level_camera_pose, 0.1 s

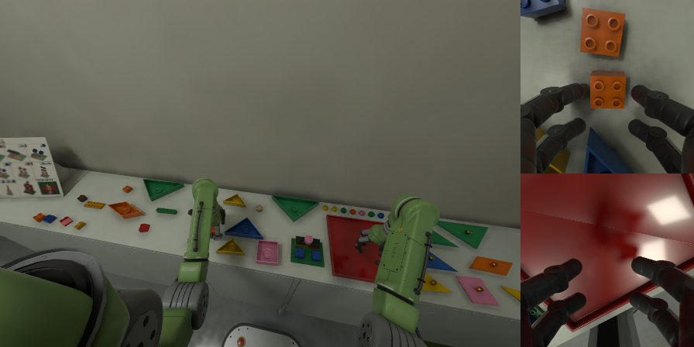R 397 642 257, 0 100 0, 74 0 -67, 44, tips 18 -30 146, 18 30 146, -18 29 146, -18 -29 146. L -185 701 382, 0 100 0, 1 0 100, 42, tips 19 29 146, 18 -29 147, -18 -28 146, -18 29 146. Base. Camera 726, 0 70 72, 100 0 0
R599661314500600500574500433044t500500500i500500500m500500500r500500500 L454675345500600500501500600042t500500500i500500500m500500500r500500500 B500500500

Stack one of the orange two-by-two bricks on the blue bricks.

Rm500499500 L454676345500600500501500600042i500499500r500499500
